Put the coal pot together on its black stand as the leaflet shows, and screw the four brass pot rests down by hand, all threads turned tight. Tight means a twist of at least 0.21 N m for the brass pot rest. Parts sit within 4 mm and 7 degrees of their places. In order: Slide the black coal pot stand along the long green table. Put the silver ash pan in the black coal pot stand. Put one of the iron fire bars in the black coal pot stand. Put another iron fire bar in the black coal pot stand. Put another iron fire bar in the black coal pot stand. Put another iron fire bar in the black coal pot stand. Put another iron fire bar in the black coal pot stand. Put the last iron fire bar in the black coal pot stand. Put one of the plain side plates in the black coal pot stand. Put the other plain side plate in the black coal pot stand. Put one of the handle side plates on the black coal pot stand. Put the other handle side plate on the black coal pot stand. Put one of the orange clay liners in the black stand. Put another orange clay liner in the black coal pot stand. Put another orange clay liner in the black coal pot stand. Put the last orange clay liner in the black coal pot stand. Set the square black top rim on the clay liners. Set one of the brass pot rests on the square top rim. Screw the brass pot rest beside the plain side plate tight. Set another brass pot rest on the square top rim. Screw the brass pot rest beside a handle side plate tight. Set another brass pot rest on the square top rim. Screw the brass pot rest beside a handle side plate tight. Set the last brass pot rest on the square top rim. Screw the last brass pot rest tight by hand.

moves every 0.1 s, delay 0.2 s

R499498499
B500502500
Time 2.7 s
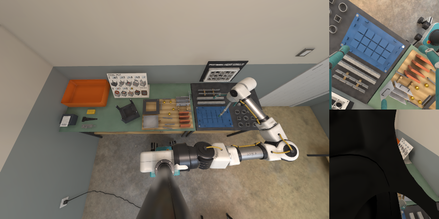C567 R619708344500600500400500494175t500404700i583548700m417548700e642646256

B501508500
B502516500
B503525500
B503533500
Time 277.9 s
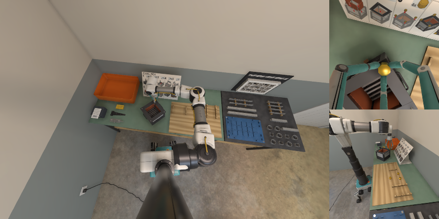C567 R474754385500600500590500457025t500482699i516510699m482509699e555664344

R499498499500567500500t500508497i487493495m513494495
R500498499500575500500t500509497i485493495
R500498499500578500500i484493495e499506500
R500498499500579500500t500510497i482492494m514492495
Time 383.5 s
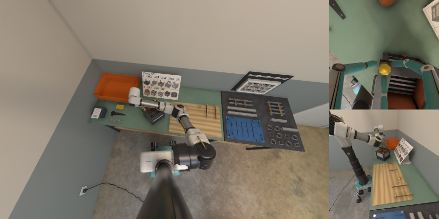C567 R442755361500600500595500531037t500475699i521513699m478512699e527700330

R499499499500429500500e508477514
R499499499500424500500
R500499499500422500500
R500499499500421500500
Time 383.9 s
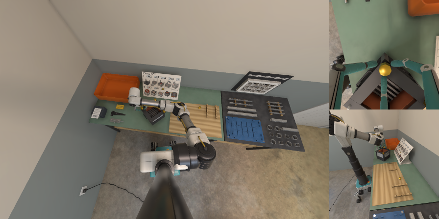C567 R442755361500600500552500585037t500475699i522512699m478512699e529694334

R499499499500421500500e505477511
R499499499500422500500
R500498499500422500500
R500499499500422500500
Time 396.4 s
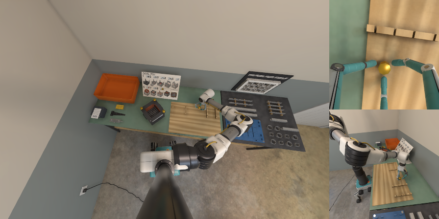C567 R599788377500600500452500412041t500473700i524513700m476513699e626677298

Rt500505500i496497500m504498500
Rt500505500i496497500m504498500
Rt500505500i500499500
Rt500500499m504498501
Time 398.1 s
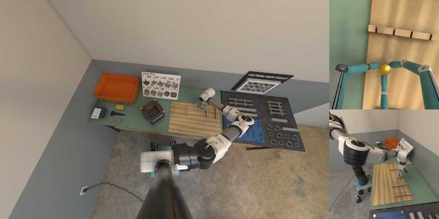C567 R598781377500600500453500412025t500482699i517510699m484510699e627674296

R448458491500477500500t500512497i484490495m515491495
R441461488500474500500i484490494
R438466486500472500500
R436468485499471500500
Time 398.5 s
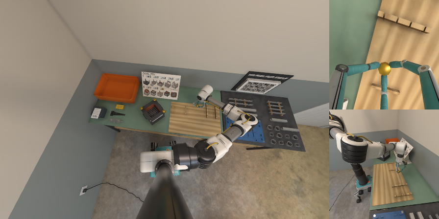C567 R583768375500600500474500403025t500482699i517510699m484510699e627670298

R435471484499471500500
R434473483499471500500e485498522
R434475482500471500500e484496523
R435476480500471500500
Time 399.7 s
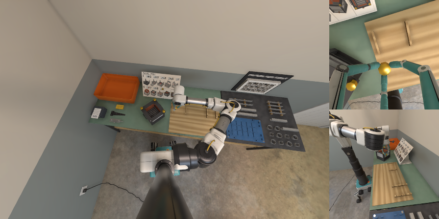C567 R521745357500600500567500426025t500482699i517510699m484510699e606669323

R436485471500470500500
R436486470500470500500
R436487469500471500500
R437488468499471500500
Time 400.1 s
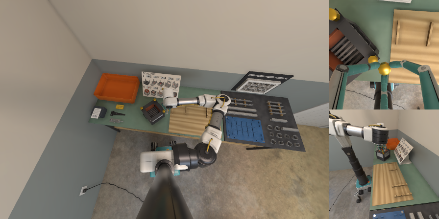C567 R500741348500600500588500452025t500482699i517510699m484510699e590668334

R437490466499471501500
R438492466500471501500
R442496466500473501500
R448500469500475500500
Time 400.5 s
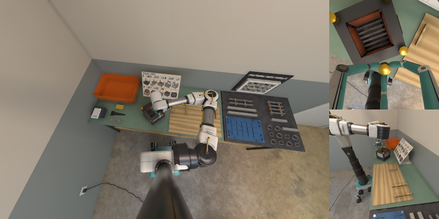C567 R480738338500600500599500484025t500482699i517510699m484510699e571667341

R461505475500481500500
R474507483500488500500
R486506490500494501500
hold
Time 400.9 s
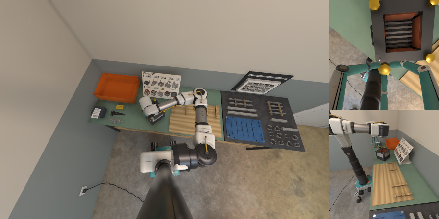C567 R467739330500600500600500507025t500482699i517510699m484510699e557668344

hold
Rm516491494
hold
hold
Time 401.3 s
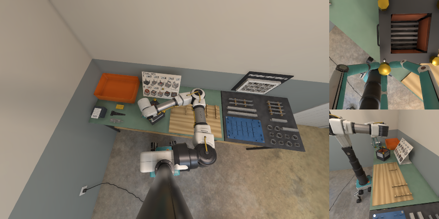C567 R465740329499600500600501509025t500482699i517510699m484510699e556669344

hold
hold
R500500499
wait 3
R499505499501499499500
R499512498501497499500
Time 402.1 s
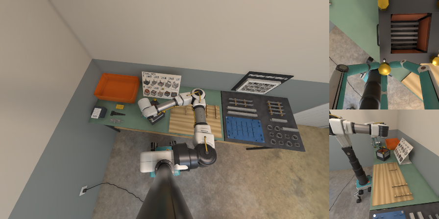C567 R466740329499600500600501509025t500482699i517510699m484510699e556669344

R499523498500495499500
R499529497500494500500
R499529498500494500500
R499524498
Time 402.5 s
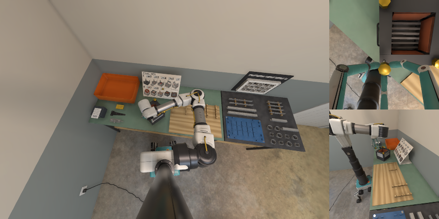C567 R466746329500600500599500514025t500482699i517510699m484510699e556672343

R499517498
R499512498
hold
hold
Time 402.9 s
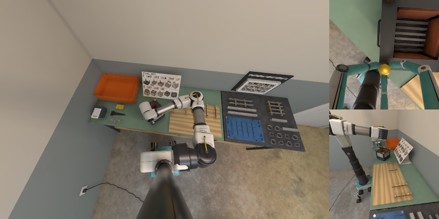C567 R466753329500600500599500517025t500482699i517510699m484510699e556676342

hold
R499500499500524500500
R499500499500549500500
R499500499500568500500
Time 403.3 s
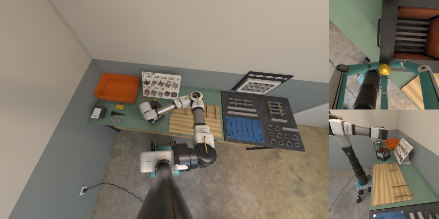C567 R466754329500600500599500512025t500482699i517510699m484510699e556677342

R499500499500576500500i483492494m514489494
R499500499500578500500
R500500499500579500500
R500500499500579500500
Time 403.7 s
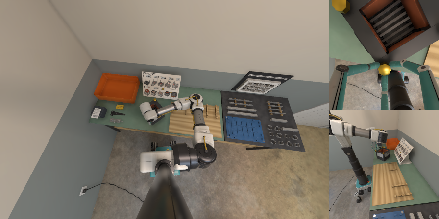C567 R465754329500600500578500437024t500482699i517510699m485510698e556683340

R499499499500580500500
R499499498500580499500e499519492
R499499498500580499500e499511495
R499499498500579500500e500504498
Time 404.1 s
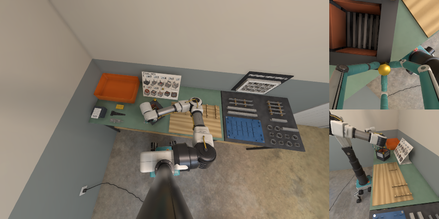C567 R466754329500600500500500400024t500482699i517510699m484509698e556691337

R499499498500579500500e501500500
R499499498500579500500e502499500
R499499498500579500500e501499500
R499499498500579500500i485492495e501503498
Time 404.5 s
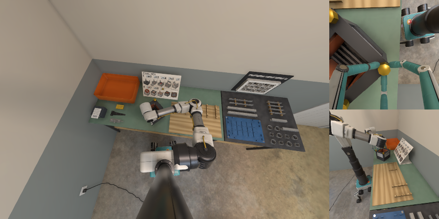C567 R466754329500600500422500437024t500482699i516510699m484509698e556692336

R498499498500580500500e501500500
R498499499500580500500e501502499
R498499499500580500500e502496502
R498499499500579501500e502502499
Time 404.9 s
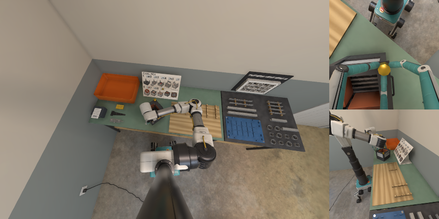C567 R466754329500600500402500521024t500482699i516510699m484509698e556692336

R499499499500579501500e503497501
R499499499500579500500e502504498
R499499499500580500500e501498501
R498499499500580500500e501503499
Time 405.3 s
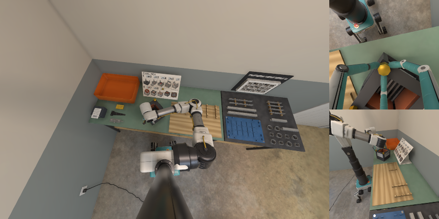C567 R466754329500600500455500589024t500482699i516510699m484509698e556692336

R499499499500579500500e502500500
R499499499500579500500e501502499
R499499499500576500500t500509497i489494497m512493496
R499499499500557500500t500503499i496498499m504498499
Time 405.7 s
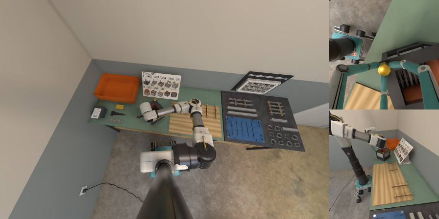C567 R466754329500600500541500591024t500482699i516510699m484509698e556693336

R499499499500535500500t500499500i501500500m499500500
Rt500499500i501500500
Rt500498500i501501500m498500500
Rt500498500i501501500m498500500
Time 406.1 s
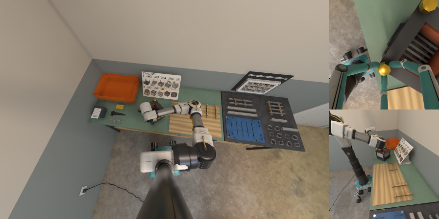C567 R466754329500600500580500560028t500480700i518510699m482511699e556696335

Rt500496500i503502500m497501500
Rt500496500i502502500
Rm499501500
R499499499500487500500i501500500
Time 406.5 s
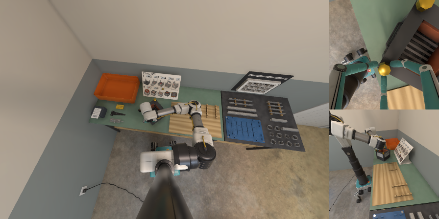C567 R466754329500600500581500559035t500476700i521512700m479511699e556696335

R499499499500463500500i501500500e503484507
R499499499500441500500
R499499499500428500500m499501501
R499499498500423500500
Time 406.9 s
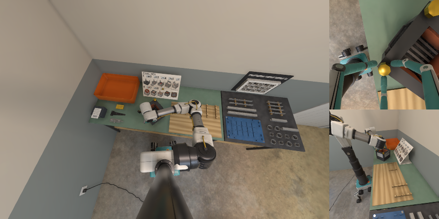C567 R466754329500600500558500581036t500475700i521512700m479512699e556692336

R499499499500421500500e502472511
R500499499500420500500
R499499499500420500500
R499499499500420500500
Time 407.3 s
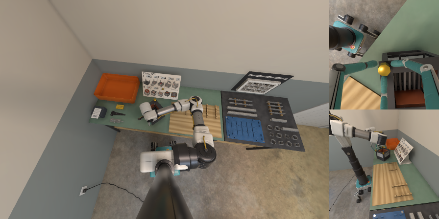C567 R466754329500600500475500597037t500475700i521512700m478513700e556684340

R499499498500420500500
R499499499500420500500
R499499499500420500500e499476506
R499499499500421500500
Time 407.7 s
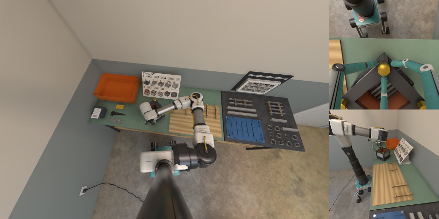C567 R466754329500600500409500541037t500475700i521512700m478513700e556677342

R499498499500421500500
R499499499500420500500
R499499499500420500500
R499499499500420500500
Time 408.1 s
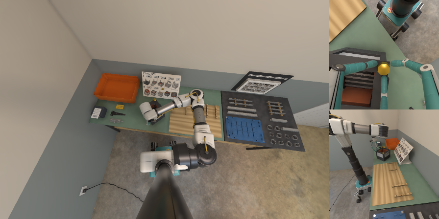C567 R466754329500600500411500454037t500475700i521512700m478513700e555669344

R499499499500420500500e497479503
R500499499500420500500
R500499499501420500500
R499499499501421500500
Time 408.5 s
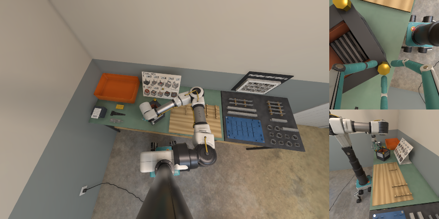C567 R466754329500600500480500402037t500475700i521512700m478513700e554663345

R499499499501421500500
R499499498500420500500
R499499499500420500500
R499498499500420500500t500505500i495497500m505497500e497483501
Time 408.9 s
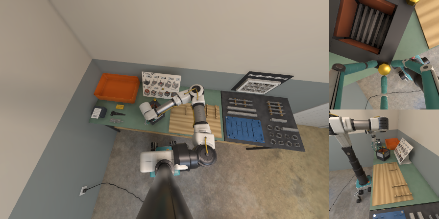C567 R466754329500600500564500423037t500475700i521512700m478513700e553658345

R499499499500420500500
R499499499500434500500t500505500i495497500m505497500
R499499499500458500500t500505500i500499500m505497500
R499499499t500505500m502500500
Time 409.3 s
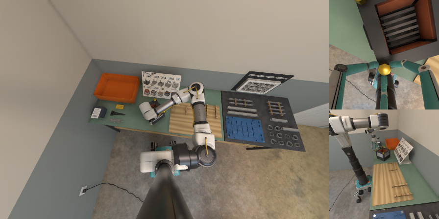C567 R466753328500600500600500500028t500480700i518511700m482510700e551652345

Rt500504498i493495497m507497497
Rt500507497i486493495m513494495
R500499499500499500500t500508497i486493495m514494495
Ri487494496
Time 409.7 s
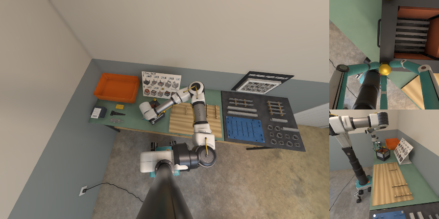C567 R466753328500600500599500517025t500482699i517510699m483509700e551651345

hold
R499498499500504500500m513495496
R499498499500525500500
R499498499500548500500
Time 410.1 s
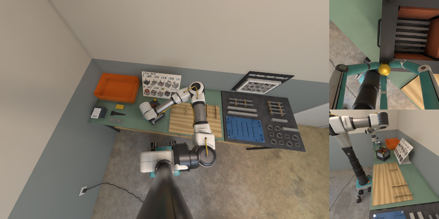C567 R466753328500600500599500516025t500482699i517510699m483509700e551651345

R499498499500567499500e505508500
R500499499500575499500i486496497
R500499499500578499500
R500499498500579500500t500509497i484496495m514492495
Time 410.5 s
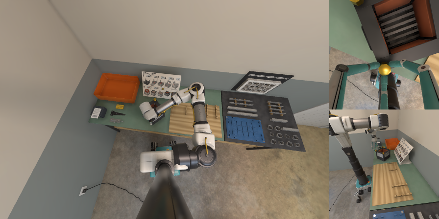C567 R466754328500600500590500456025t500482699i518509700m484510700e552655345

R500499498500579500500t500511497i482495494m516491494
R499499498500579500500t500512496i481494493m517491493
R499498498500579499500i482495494
R499498498500580499500
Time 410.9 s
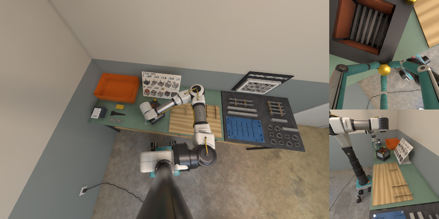C567 R466754329500600500522500403024t500482699i517509699m483509700e554660345

R498498498500580500500
R498498497500579500500e504516497
R498498497500579500500
R498498498500579500500
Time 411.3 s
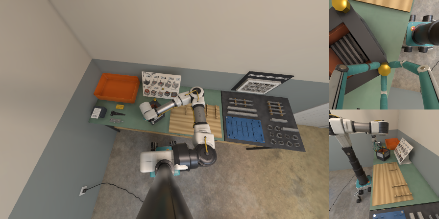C567 R466754329500600500438500422024t500482699i516510699m483509699e555666344

R498498498500579500500
R498498498501579500500
R497498498501580500500e503518496
R497498499500580500500
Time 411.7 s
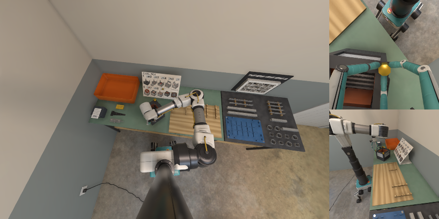C567 R466755328500600500400500499024t500483699i516510699m483509699e556673343

R497498499500580500500
R498498499500579500500
R498498499501579500500
R498498500501579500500
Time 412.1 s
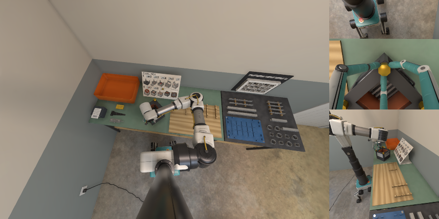C567 R466755328500600499436501577024t500483699i516510699m483509699e556680341

R498498500501580500500t500510497m518493494e502522492
R499498500500580500500
R499498500500580500500
R499498500500576500500t500508498i487496496m514494496
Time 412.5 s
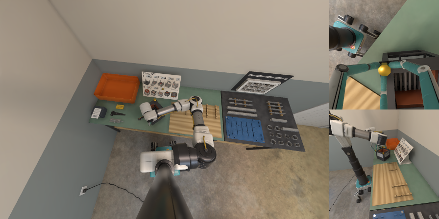C567 R465755328500600500520500598024t500483699i516510699m483509700e556688338

R499498499500556500500t500503499i495499499m505498499
R500498499500534499500t500499500i501500500m499500500
Rt500499500i501501500m499500500
Rt500498500i501501500m499501500
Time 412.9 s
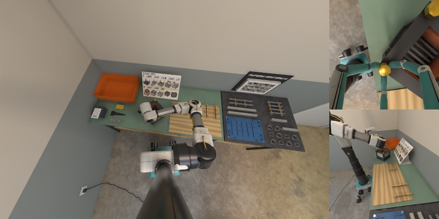C567 R465754329499600500578501563027t500481699i517510700m482510700e556695335

R499500499501502500500t500498500i501502500m498501500
Rt500497500i503502500m497502500
hold
R499499498t500498500m499501499
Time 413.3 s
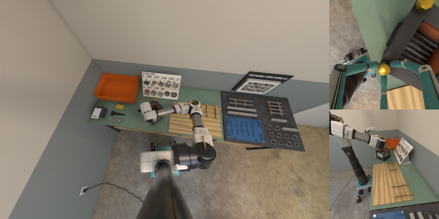C567 R466754329500600500581500559033t500478699i519512700m479511700e556695335

Rt500498500
R499499498500486500500
R499499499500463500500e502484507
R499499499500441500500
R499499500500428500500
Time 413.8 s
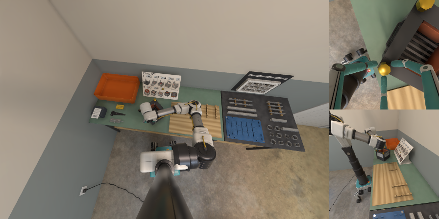C567 R466754329500600500576500565037t500475699i521513700m479512699e556694336

R499499499500423499500
R499499499500421500500e502474510
R499499499500420500500
R500499499500420500500
